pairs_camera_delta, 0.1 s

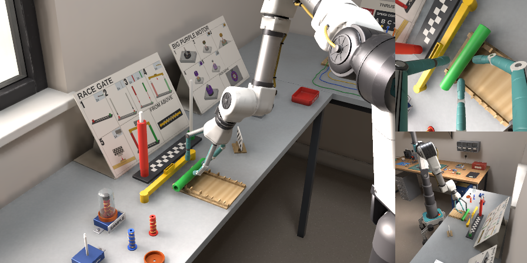R -5 101 1556, -39 63 67, 78 61 -11, 47, tips 0 -30 199, 26 15 200, -26 15 199. Base. Camera 957, 1 -86 -51

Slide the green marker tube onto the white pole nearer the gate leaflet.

position x=-1 y=+8 z=+5 rotation rx=-3.6 ry=+2.7 rz=+0.4 grip=+1 index index_x=+0 index_y=+0 index_z=+0 middle middle_x=+0 middle_y=+0 middle_z=+0 | base forward=+0 left=+0 turn_left=+0.0
